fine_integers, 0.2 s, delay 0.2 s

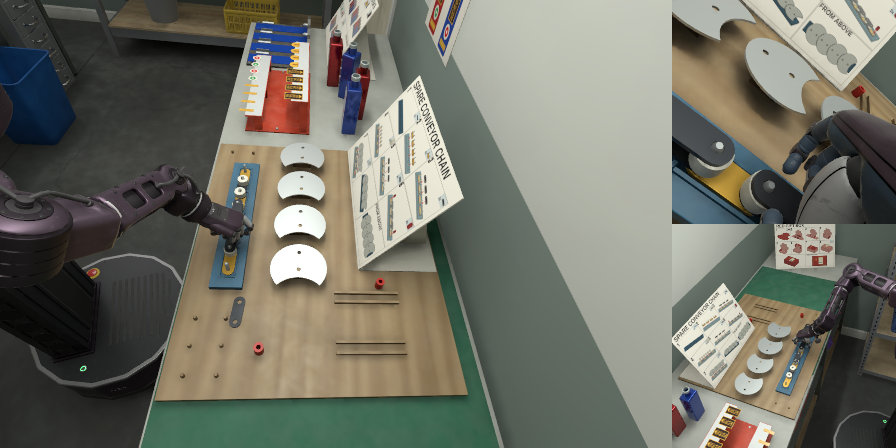R 484 -222 870, 2 4 -100, 96 -29 1, 19, tips 14 17 91, 15 59 92, 5 37 54, -8 35 48, -18 35 43. Base. Camera 500 -714 1527, 27 56 -78, 95 -31 11
48448,-22217,86962,-25070,-18591,-625,1872,1383,1680,9143,1529,5904,9219,528,3720,5367,-797,3480,4759,-1799,3478,4344,0,0,0

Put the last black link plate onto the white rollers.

48402,-22225,87306,-25071,-18589,-623,2020,1383,1680,9043,1377,6230,9115,528,3670,6105,-790,3391,5322,-1808,3304,4803,12,-6,1
